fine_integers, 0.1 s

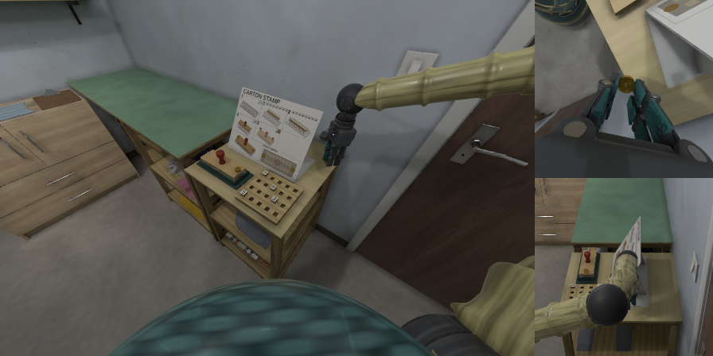R 649 -303 120, 1 0 -100, 100 8 1, 24. Head -5 46. Camera 131 -7 566, 70 -6 -71, -8 -100 0
64941,-30315,11971,21267,22988,92,2430,-831,7946

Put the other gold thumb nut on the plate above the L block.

61491,-26092,13435,19127,24897,28,1409,-828,7946
